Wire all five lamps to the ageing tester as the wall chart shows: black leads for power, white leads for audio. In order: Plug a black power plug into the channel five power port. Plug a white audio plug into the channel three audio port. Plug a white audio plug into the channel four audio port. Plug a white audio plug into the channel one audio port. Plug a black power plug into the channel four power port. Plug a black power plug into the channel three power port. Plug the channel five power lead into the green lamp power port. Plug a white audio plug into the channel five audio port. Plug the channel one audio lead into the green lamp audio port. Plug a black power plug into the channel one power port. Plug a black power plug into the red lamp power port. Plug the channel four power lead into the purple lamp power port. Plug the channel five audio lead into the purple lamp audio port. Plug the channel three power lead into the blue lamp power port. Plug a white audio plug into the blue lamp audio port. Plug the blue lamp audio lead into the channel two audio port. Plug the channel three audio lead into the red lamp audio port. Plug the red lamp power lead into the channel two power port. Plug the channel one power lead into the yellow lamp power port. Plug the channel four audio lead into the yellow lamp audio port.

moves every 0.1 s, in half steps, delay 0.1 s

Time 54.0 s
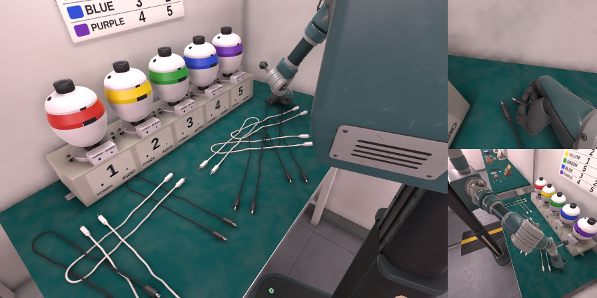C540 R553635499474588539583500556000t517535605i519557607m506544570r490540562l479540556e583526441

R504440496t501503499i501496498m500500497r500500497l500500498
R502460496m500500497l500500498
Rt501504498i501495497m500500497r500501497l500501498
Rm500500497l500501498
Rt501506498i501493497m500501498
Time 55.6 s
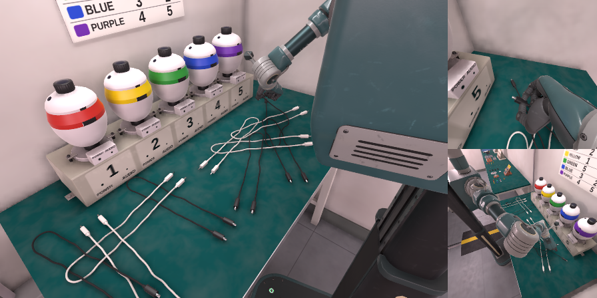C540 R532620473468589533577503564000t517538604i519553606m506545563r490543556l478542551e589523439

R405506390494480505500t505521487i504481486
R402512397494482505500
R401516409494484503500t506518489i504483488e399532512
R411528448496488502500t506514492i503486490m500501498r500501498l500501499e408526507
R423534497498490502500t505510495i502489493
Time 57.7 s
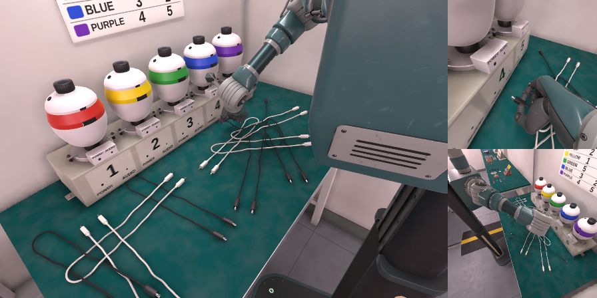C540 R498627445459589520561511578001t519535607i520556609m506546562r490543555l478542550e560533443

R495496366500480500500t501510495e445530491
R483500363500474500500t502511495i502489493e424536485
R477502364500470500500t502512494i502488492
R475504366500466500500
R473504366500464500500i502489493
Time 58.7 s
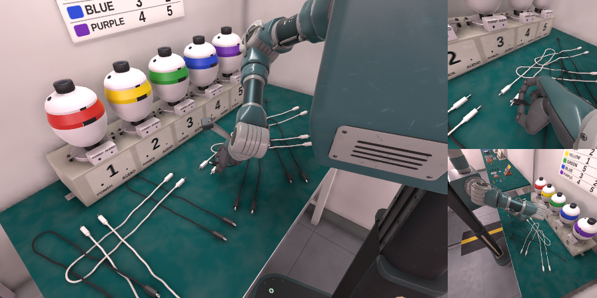C540 R490629380454589500521511597000t518535607i524555609m506546562r490543556l478542551e522554427

R492536463e460512462
R499534486500498500500t503511495i502489493
R502520498
hold
hold
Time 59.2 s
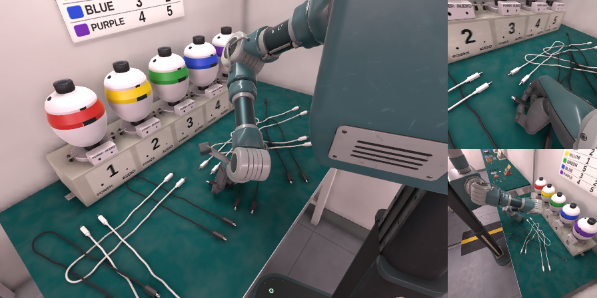C540 R488636371454589497514511598001t519534607i518555608m506546562r490543556l478542551e512558418

hold
hold
hold
hold
R500502498
R500506498
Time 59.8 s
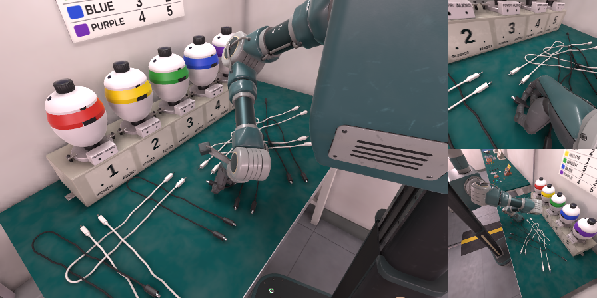C540 R488636371454589497514511598001t519534607i519555608m506546562r490543556l478542551e512558418

R500510498
R502512498
R502512498500498500500
R502498498500500500500
Rt501513494
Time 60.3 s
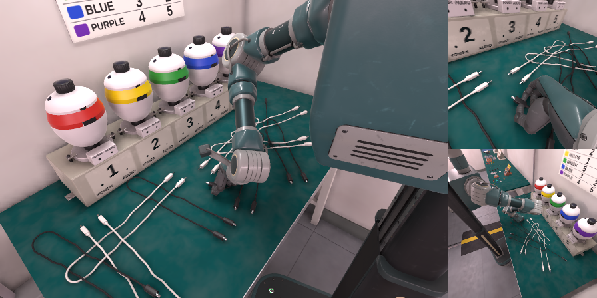C540 R488638371454589497514511598001t520534607i519555607m506546562r490543556l478542551e512558418

hold
hold
hold
hold
R502500498500498498500t501510495i501491495
Rt500504499i500497499
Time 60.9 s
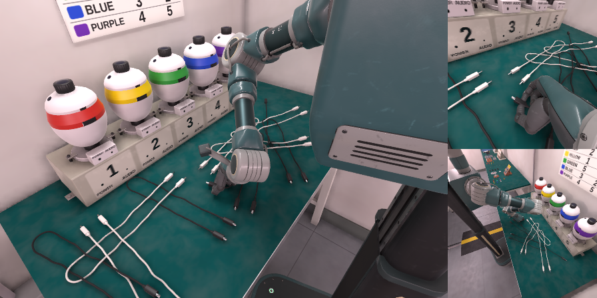C540 R488637371454589497514511598001t519534608i519555608m506546562r490543556l478542551e512558418

Rt500499500i500501500
Rt500499500
R502500498t501498499i500502499
Rt501497500i500502499
Rt500494499i499507500m500499502r500499501l500499501
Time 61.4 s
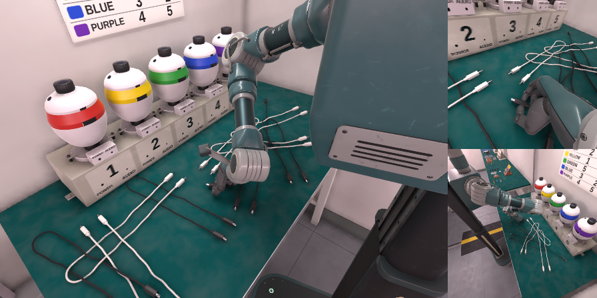C540 R488638371455589496514511598004t519532608i519557608m506546562r490543556l478542551e512558418

Rt498490500i498513500m500498506r500500503
Rt498489499i498516500m500498507r500499504l500499504
Rt498494499i498514500m500499507r500499503l501499503
Ri499511500m500500506r500498506l501499506
Ri499507501
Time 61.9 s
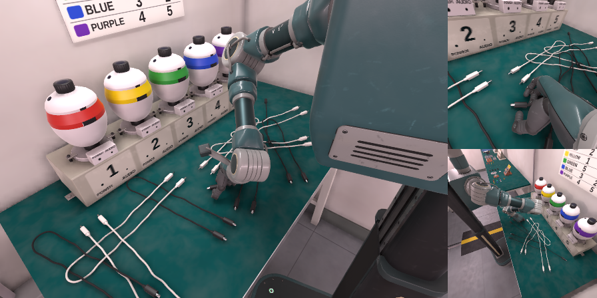C540 R488637371455589497514511599023t517520607i517572606m506543570r490542560l478540554e512558418

R500498498t500503500i500501501m500500503r500499505l500499504
R500482498t501504500i501491502
R500468498t500504500i501490501
R500470498t500502500i500495500
Ri500497500
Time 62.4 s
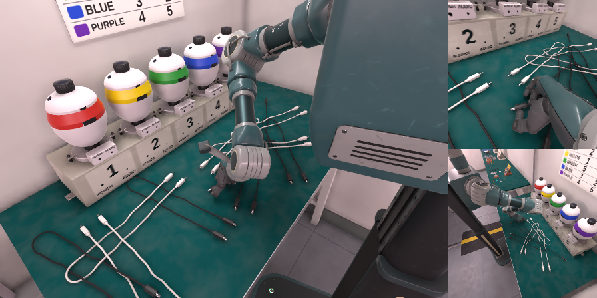C540 R488633371455589496514511598017t517523606i517568608m506543574r490540566l478539559e512556419

hold
Rt500502500
Rt500501500i500498500
R502492498t500501500
R502478498t500501499i500498499
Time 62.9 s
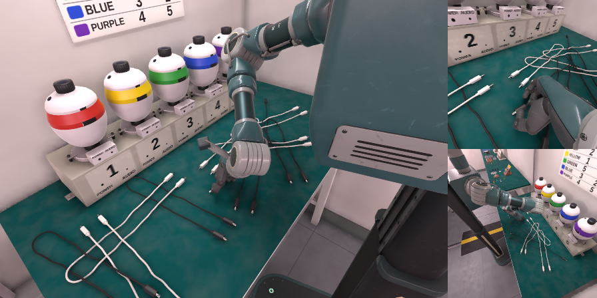C540 R488633371455589496514511598014t517525606i517566608m506543574r490540566l478539559e512556419

R502466498t501506498i501494497m500500498r500500498l501501499
R500462498t500501500i500499500m500501500r500499500l501500500e493478507
R500470498t500503500i500497500m500500499r500500499l501500499e488476503
Rt500499501i499503501m500500501r500500501l500500501e490484501
R502496498
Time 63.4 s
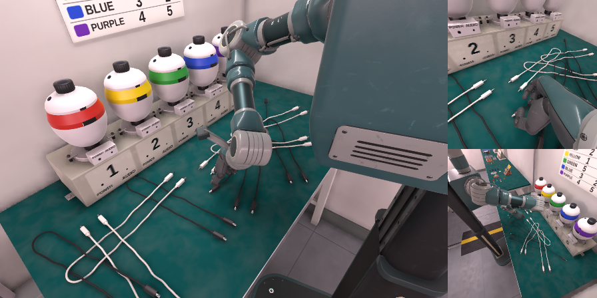C540 R488625371455589496513511598009t517529606i518563607m506543573r490540565l479539559e511552421

hold
hold
hold
B498495503
B494487508
B490476514
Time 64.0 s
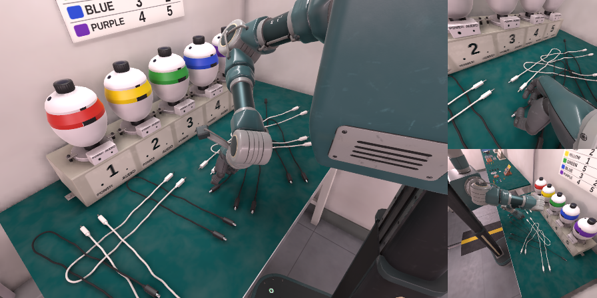C540 R488625371455589496513511599011t517528606i517566607m506543574r490540566l479539560e510551421

B486466519
B483458524
B481451528
B479447531
B478443533
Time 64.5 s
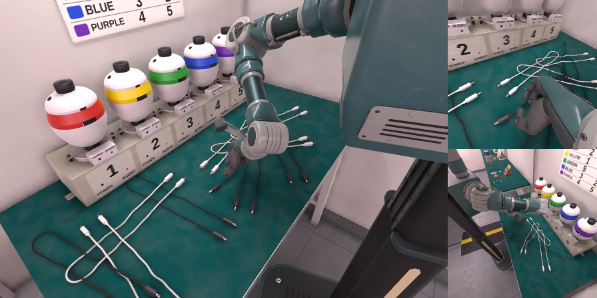C540 R498625379455589493507511599011t517528606i517566607m506543574r490540566l479539560e516551430

B477442534
B478443533
B479446532
B480451529
B482457526
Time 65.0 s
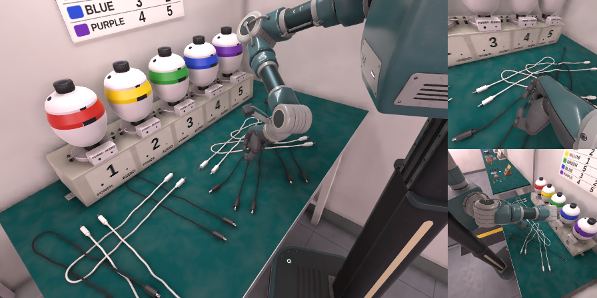C540 R512625394456589488495511599011t517528606i517566607m506543574r490540566l479539560e524551447

B486465521
B490474516
B493483509
hold
hold
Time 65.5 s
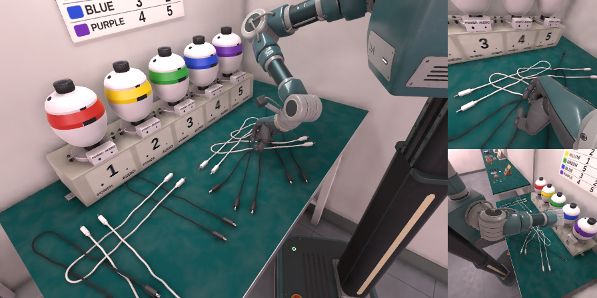C540 R519625403457589485488511599011t517528606i517566607m506543574r490540566l479539560e528551456

hold
hold
hold
hold
hold
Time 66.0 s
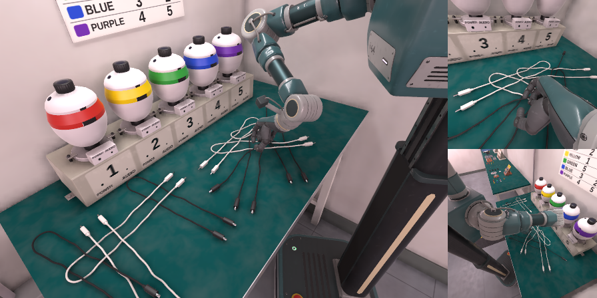C540 R520625403457589485488511599011t517528606i517566607m506543574r490540566l479539560e529551457

hold
R502496498
R500474496e492482501
R493454489e473458490
R468452463502492502500e455450466
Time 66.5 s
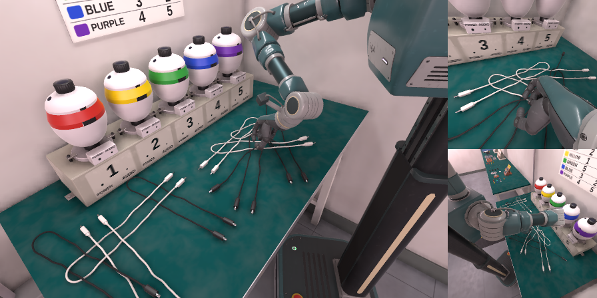C540 R520622403457589485489511599011t517528606i517566607m506543574r490540566l479539560e528550457

R444468437504484502500e440444437
R428486420506472501500e443450425
R422500415506460503500
R424510417506452503500
R426516421507452505500e480490454
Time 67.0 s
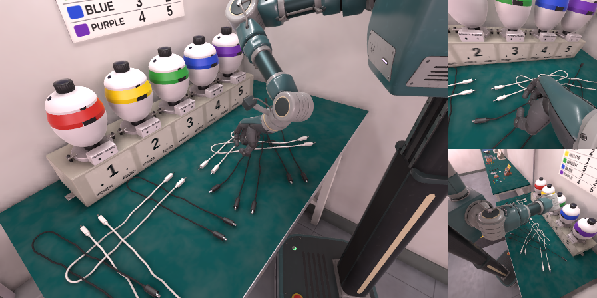C540 R504618386459589479467507594011t517528606i517566607m506543574r490540566l479539560e516538443

R431524426507454505500
R439536431505458506500
R457548450503466506500e502530482
R477558472502476504500e512548499
R493556493500486502500
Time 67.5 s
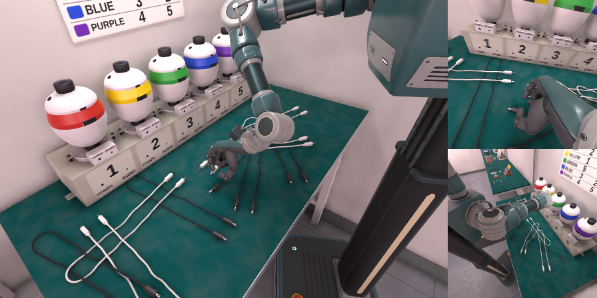C540 R490626370464589470437501578011t517528606i517566607m506543574r490540566l479539560e512538432

R500542498
R504522498
R502508498
hold
hold
hold
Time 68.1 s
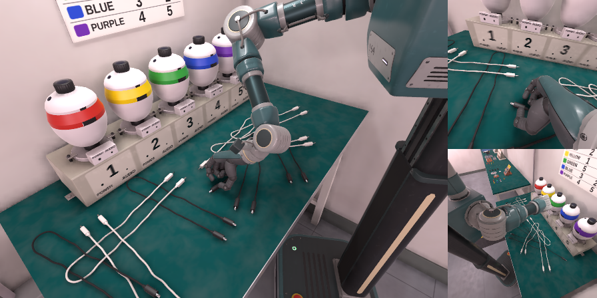C540 R489633370465588468434500575011t517528606i517566607m506543574r490540566l479539560e514545432

R504500498
R506504497502498500500
R506508497
R504510498
R502512498
R502512498
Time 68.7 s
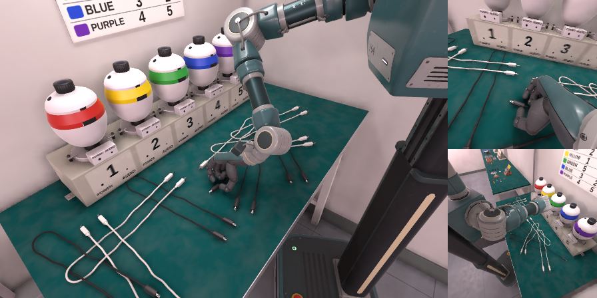C540 R490635370465588469433500574011t517528606i517566607m506543574r490540566l479539560e514546431

R500512498
R500510498
R502512498
R502512498
R502510498
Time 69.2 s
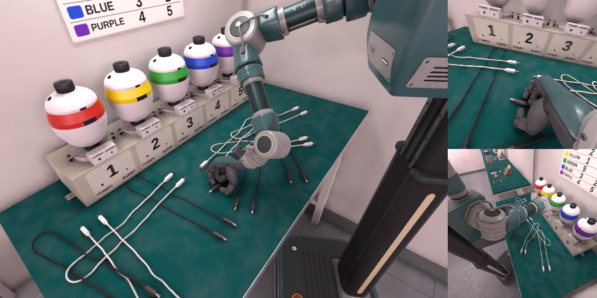C540 R490638370465588469433500574011t517528606i517566607m506543574r490540566l479539560e515548431

R502498498t500500501
Ri500500501
hold
hold
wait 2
Rt500505500i501495500
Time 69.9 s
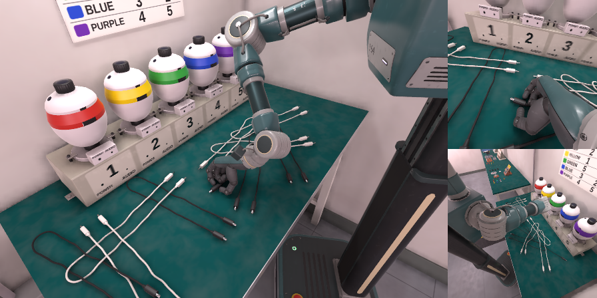C540 R490638370465588469433500574011t518528606i517566608m506543574r490540566l479539560e515548431

hold
R500500500i501495500
Ri500495500
Rt500501500i500495500
R502500498t500502500i500495500
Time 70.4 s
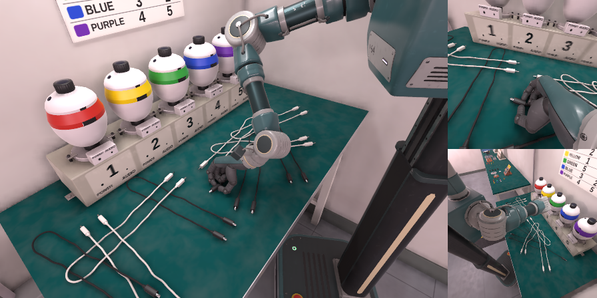C540 R490638370465588469433500574002t518533607i518558608m506543574r490540566l479539560e515548431

Rt500500499i500498499
Rt500504497i501495496m500500498r500500498l500500498
Rt501509495i502491494m500500497r500500497
Rt501507496i501493496m500500497r500500497l501500497
R500492498t501502499i501497498m500500497r500500497
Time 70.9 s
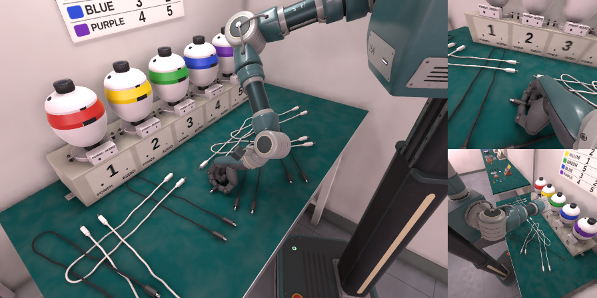C540 R490638370465588469433500574000t518534605i519556607m507543572r490540564l478539558e515548431

R502480498t500502499m500500497r500500497l501501498
R502460498m500500497r500500497l501500498
R502440498m500500497r500500497l500500498
R500440498
R500464498i500496498m500500497r500501497l500500498
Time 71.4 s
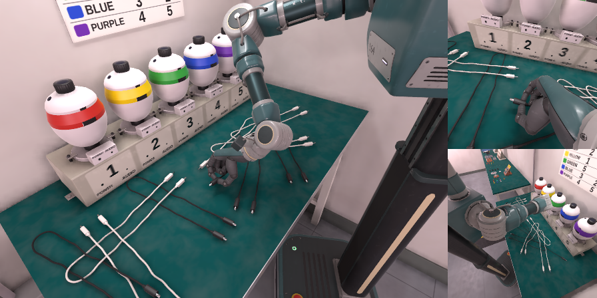C540 R490629370465588469433500574001t518535605i519557607m507543567r490540560l479540554e514544432

Rt500504499i500494498m500500497l500501498
hold
Ri501494498m500501498r499501499l500501499
R502498500t501505498i501494497l500501499
R507482509t501509496i502491495r500502499
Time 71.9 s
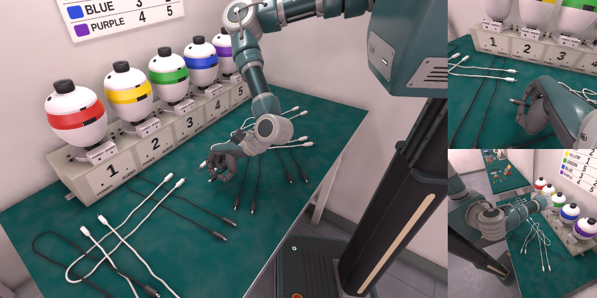C540 R490626370465588469433500574001t518534606i518556608m507544563r490541557l478541552e513541433

R512464523t501511495i502489494m500501500
R523464554500508500500t501512494i502488493r500501499
R536476585498518498500
R546490608496530496500t502513493i502487492
R549496614496538496500t502516491i498485490
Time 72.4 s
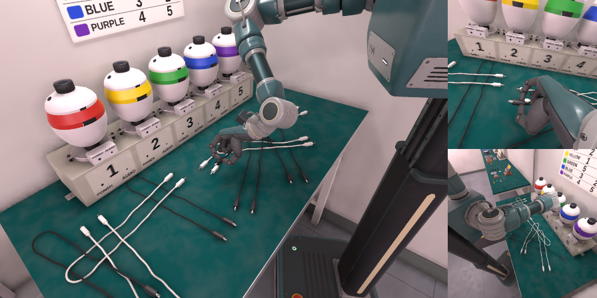C540 R495620383464588471439501579001t517534606i524556608m507545563r490543556l478541551e515537443

R549500612496546496500t503518489i500483488
R546500606496548496500t503520488i503481486
R544502604494552497500t504522486i504479484
R544502602494552497500t504524484i505477482m500500499e557496569
R544502602494554499500t503521487i504480485l500501499
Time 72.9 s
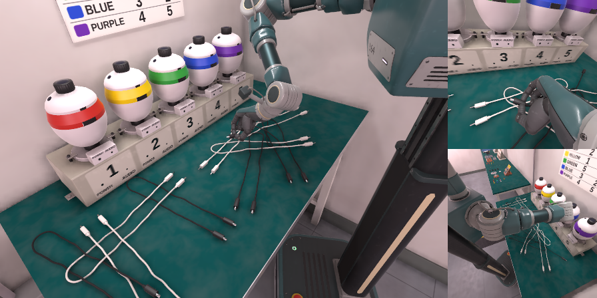C540 R505620411457588482475507597000t518535606i519556608m507545563r490543556l478541551e528537463

R544502600494554499500t503516491i504483489m500501498r500501498
R542504601494556499500t502512494i502487492l500501499
R542504601494556499500t502511495i502488493r500501499
R540504603494554501500t502511494m500499501
R540504605494552501500
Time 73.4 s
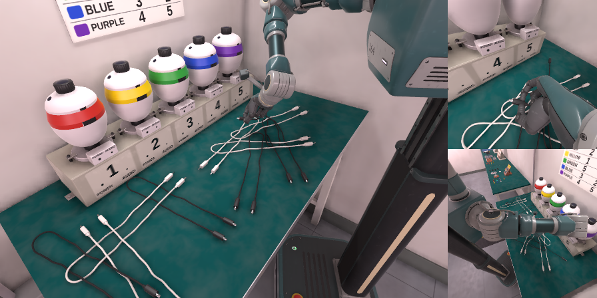C540 R516621441453588500526514595001t518534607i524556609m507546561r490544555l478543550e549535482

R538506607494552503500t502512493i497488491r500500501l500499501e587474548
R534508607494550503500e586472542
R528514606494544503500e577476531
R518518603496538502500t503512494i502488493l501500500
R492524583496532502500
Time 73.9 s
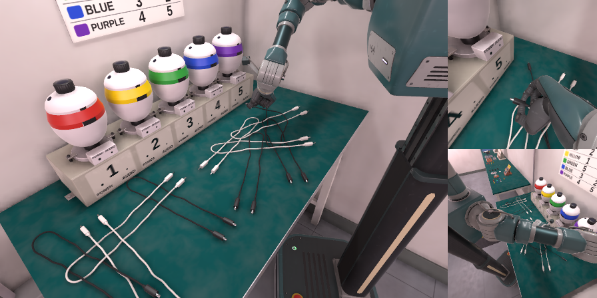C540 R524624466454588513559519579001t518535606i519556608m507545562r490544556l478542551e566530490

R467530559498524502500
R457524536500514500500t502513493i503488492
R466514523500506500500t502515492i503485491
R481504514
Rt502512494i503489493
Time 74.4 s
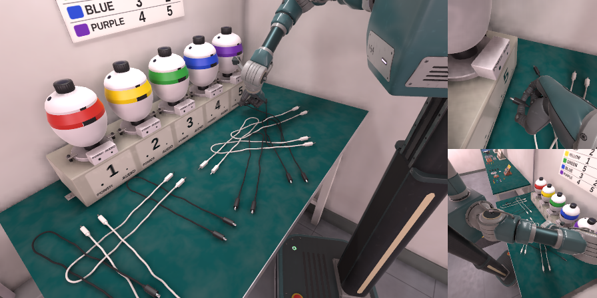C540 R516629479455588518570521569001t519535606i519556608m507545562r490544556l478542551e567530491

hold
hold
hold
R494496505496490496500
R489494511491482491500
R487494513493484493500
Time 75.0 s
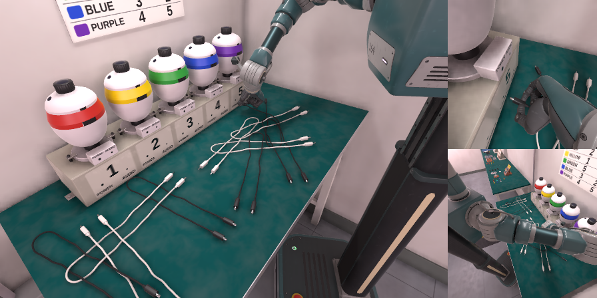C540 R516629480456588517568521570001t519535606i519556608m507545562r490544556l478542551e567530491

R491496509
R490498505
R492498505
R494498503
Rt501514493i503486491
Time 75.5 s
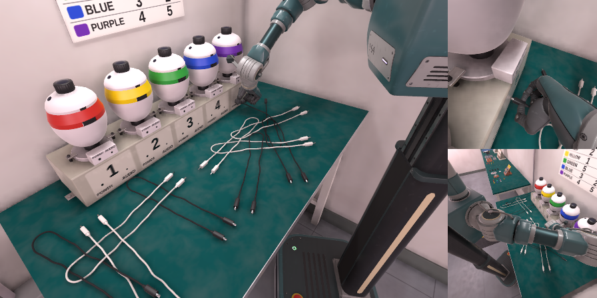C540 R513629482458590511564521574001t519535606i519556608m507545562r490544556l478542551e568529491

Rt502516491i504484489
Rt502519489i504482487
Rt503521487i505480485
R494498503t503524484i506477482
R487498507
R483496508
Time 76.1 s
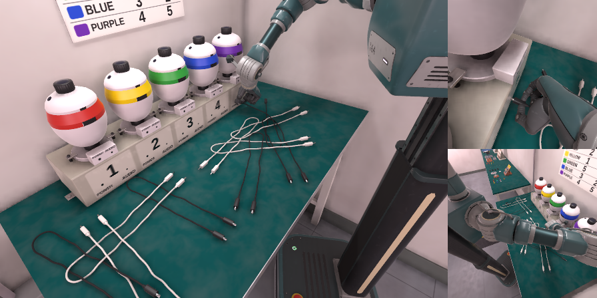C540 R513629482458590511564521574001t518535606i519556608m507545562r490544556l478542551e568529491

R483496508
R483496508
R483496510
hold
R486498505
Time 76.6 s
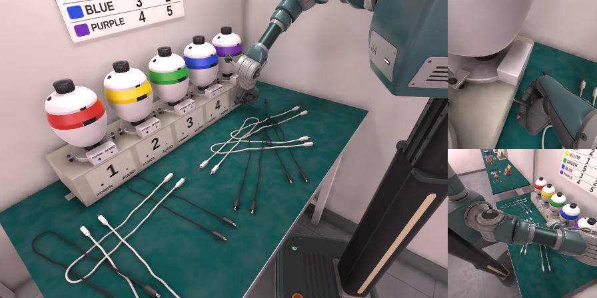C540 R511629484458590511564521574000t517536606i518556608m507545562r490544556l478542551e567529491

R486498505
R484498505
hold
hold
R492496501t502512493i503487492
R500496496t501500500i500499500
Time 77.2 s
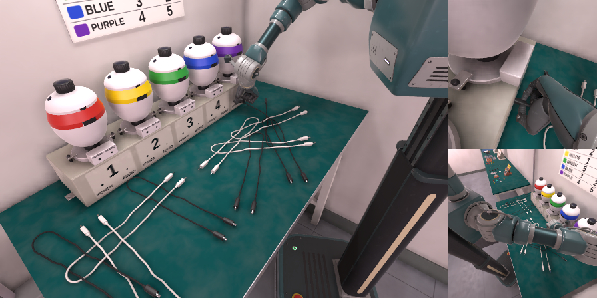C540 R511629484458590511564521574000t516536605i518556608m507545562r490544556l478542551e567529491

Rt500499500i500501500
R500498496t500498500i500501500
Rt500497500i500501499
R503494494t500499500i500499499
R515474489t500495500i499506499m500499502r500499501l500499501
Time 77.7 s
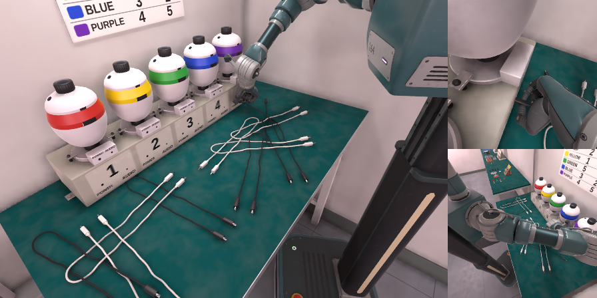C540 R511629484458590511564521574004t516533606i518559609m507545562r490544556l478542551e568529491

R532452481t500492501i499510499m500499506r500500503
R557444465t501494501i499510499r500499505l501498505
R572448449i500504500m500500506r500496505l500499503
R571460445m500500506r500498506l501499506
R556472453i500498500r499500503
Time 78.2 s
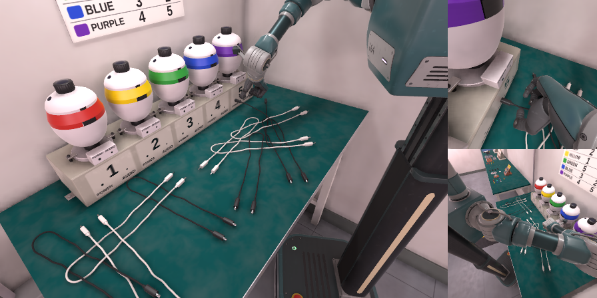C540 R521619478457590511564521574016t517526607i517570608m507544569r490542561l478540555e577526494

R533486471m500500503r500501503l501499504
Rr500500502l500500502
Rl500500501
Rr500499501
hold
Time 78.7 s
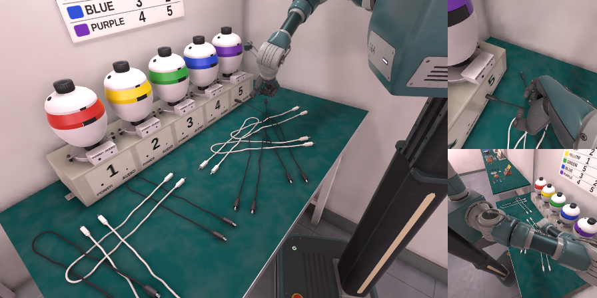C540 R528615472457590511564521574015t517526607i517568608m507544574r490541566l479539560e581525494

B501503498
B505511493
B511523486
B517535478
B522546471
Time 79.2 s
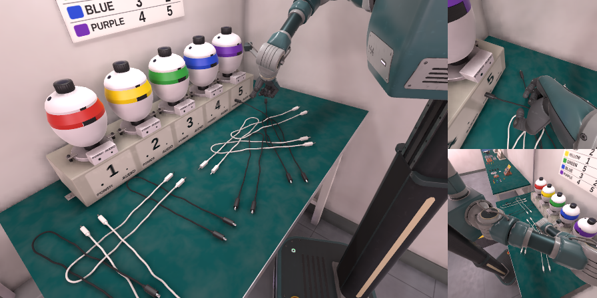C540 R528615469458590512566521572015t517526607i517568608m507544574r490540566l479539560e580525491

B526554465
B529559462
B530561460
B531562460
B529559461
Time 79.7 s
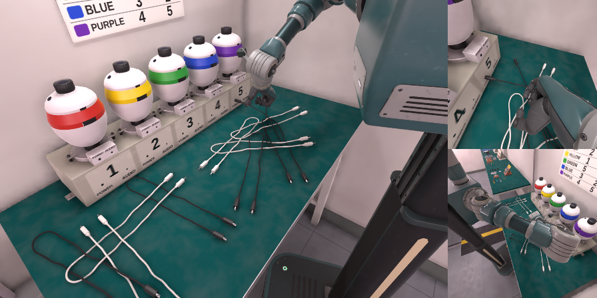C540 R522615452460590517574521564015t517526607i517568608m507544574r490540566l479539560e577525469

B527554465
B522546470
B518537476
B512525483
B506513492
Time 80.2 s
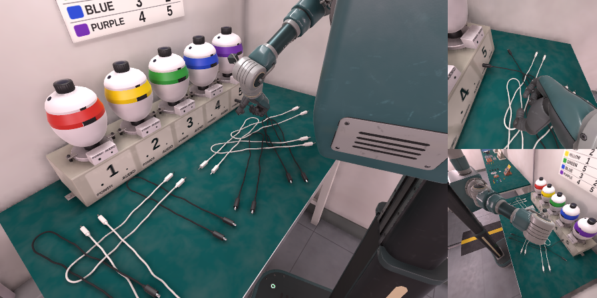C540 R515615439462590522581521555015t517526607i517568608m507544574r490540566l479539560e573525448

hold
hold
hold
hold
hold
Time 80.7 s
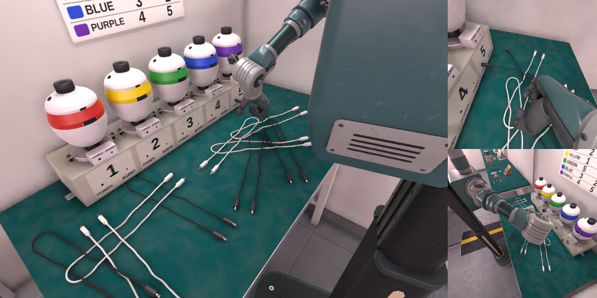C540 R515615438462590522581521555015t517526607i517568608m507544574r490540566l479539560e572525446

hold
hold
hold
R491486485
R475476468
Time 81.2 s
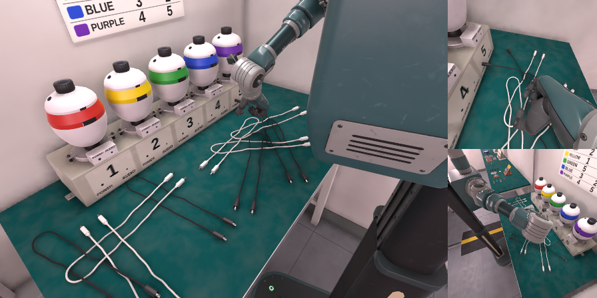C540 R515615438462590522581521555015t517526607i517568608m507544574r490540566l479539560e572525446

R450480442502506498500
R432494422506514495500
R419504407508520495500
R414508402509522493500e334542467
R416512399509526493500e337540449
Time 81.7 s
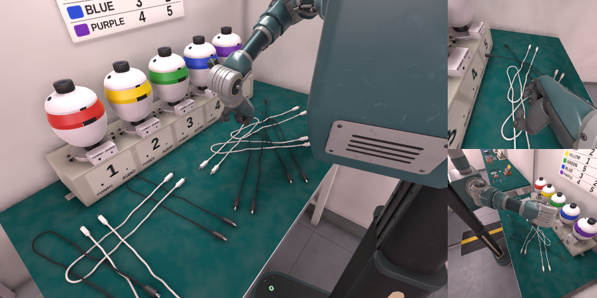C540 R500613421467590528587517547015t517526607i517568608m507544574r490540566l479539560e548530445

R416512397507528491500e337520433
R416514399507530491500e342502416
R414514402509528491500e350492402
R412518402507528491500e374504395
R414522402505528491500e393510389
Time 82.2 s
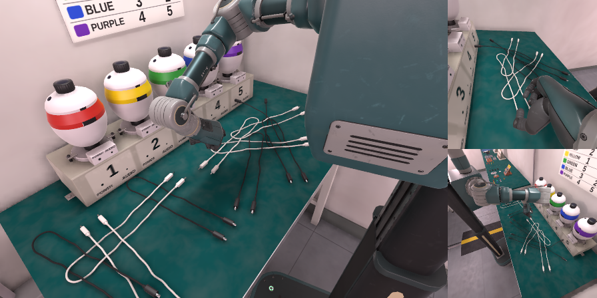C540 R479617397482589541596507525015t517526607i517568608m507544574r490540566l479539560e508534427

R419528407505524493500e413522388
R428536416503520494500e434536392
R448548439502514496500
R469556465502510498500
R489554485502506500500
